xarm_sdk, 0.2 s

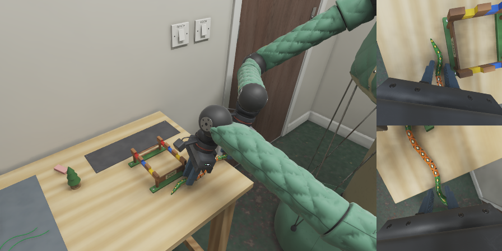R 639 229 22, 27 18 -95, 56 -83 0, 28. L 760 354 22, 32 12 -94, 37 -93 0, 25. Camera 717 860 592, 7 -80 -59, -100 -10 1
right.set_servo_cartesian([638.7, 229.0, 21.8, -180.0, -19.0, 33.8])
right.set_gripper_position(217)
left.set_servo_cartesian([759.6, 353.7, 21.7, 179.8, -19.8, 21.6])
left.set_gripper_position(190)

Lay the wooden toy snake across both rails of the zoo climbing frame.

right.set_servo_cartesian([640.2, 230.5, 15.3, -180.0, -19.1, 33.8])
left.set_servo_cartesian([761.1, 355.2, 16.0, 179.8, -19.9, 21.7])
